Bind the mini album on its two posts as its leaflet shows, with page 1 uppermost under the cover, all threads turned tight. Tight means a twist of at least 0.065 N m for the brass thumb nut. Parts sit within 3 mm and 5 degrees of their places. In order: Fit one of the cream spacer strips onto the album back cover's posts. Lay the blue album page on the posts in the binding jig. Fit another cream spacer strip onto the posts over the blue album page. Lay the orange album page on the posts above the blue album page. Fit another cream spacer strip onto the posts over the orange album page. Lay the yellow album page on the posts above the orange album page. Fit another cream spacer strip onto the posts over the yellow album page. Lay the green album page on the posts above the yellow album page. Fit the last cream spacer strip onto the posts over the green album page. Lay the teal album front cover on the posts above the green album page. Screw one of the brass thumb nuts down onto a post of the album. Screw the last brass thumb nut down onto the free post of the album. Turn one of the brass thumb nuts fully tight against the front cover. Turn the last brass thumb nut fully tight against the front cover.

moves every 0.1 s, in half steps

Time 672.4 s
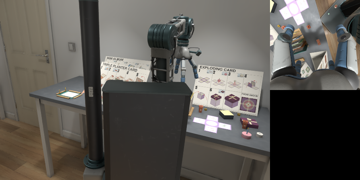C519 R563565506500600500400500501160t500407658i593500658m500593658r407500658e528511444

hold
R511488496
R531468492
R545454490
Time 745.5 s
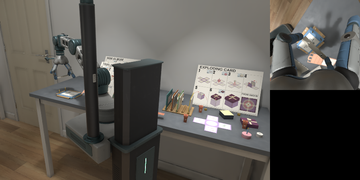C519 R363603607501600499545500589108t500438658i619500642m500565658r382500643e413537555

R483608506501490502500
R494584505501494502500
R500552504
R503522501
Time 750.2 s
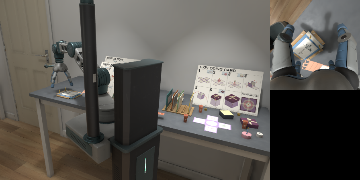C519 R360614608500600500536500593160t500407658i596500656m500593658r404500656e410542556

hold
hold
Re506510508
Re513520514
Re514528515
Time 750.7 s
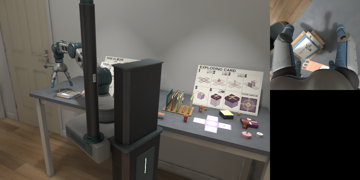C519 R360614608500600500536500593160t500406657i594500658m500594657r406500658e411544558

Re514536515
Re512544516
Re510544515
Re507538514
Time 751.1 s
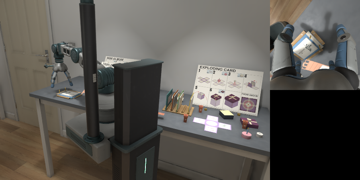C519 R360614608500600500536500593160t500406657i594500658m500594657r406500658e414552560

Re505526515
Re504512513
R500498500t500504500i496500500m500496500r504500500
R503480501500498500500t500512500i488500500m500488500r512500500e499484512
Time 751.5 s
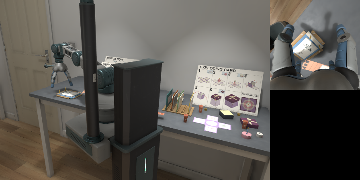C519 R360613608500600500536500593160t500406657i594500658m500593657r406500658e415557563

R504454498500494500500t500512500m500488500e496450497
R512420497500488500500t500511500i489500500m500489500r511500500e496420482
R521392497500484500500t500511500i489500500m500489500r511500500e488402461
R538384495501480497500t500511500i489500500m500489500r511500500e493404448
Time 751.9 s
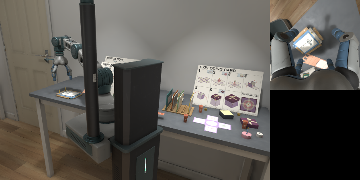C519 R361601608500600500531500595139t500421658i580500658m500580658r420500658e414542559

R552386488501478497500t500511500i490500500m500489500r510500500e506424448
R569392487503476496500t500511500i490500500m500489500r510500500e529442464
R584402486502476495500t500511500i489500500m500489500r511500500e550450474
R597416485502474495500t500511500i489500500m500489500r511500500e566448475
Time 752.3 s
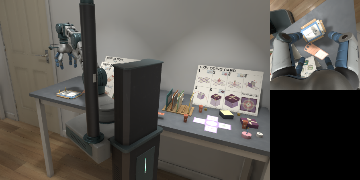C519 R376576605502600502512498599108t500437658i566500658m500565658r434500658e419527550

R606428480500472496500t500511500i489500500m500489500r511500500e576446468
R614442474500470496500t500512500i489500500m500489500r511500500
R617452470499468494500t500512500i489500500m500488500r511500500
R620462469499468494500t500513499i488500499m500488499r512500499
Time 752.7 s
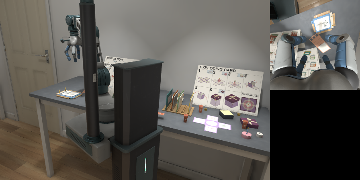C519 R396564600503600504493497600084t500450658i555500658m500553658r445500658e436516541

R621470466499468494500t500513499i487500499m500487499r513500499
R621478462499466494500t500513500i487500500m500487500r513500500
R621482457499464494500t500511500i488500500m500488500r512500500
R621488453497464495500t500512500i488500500m500488500r512500500
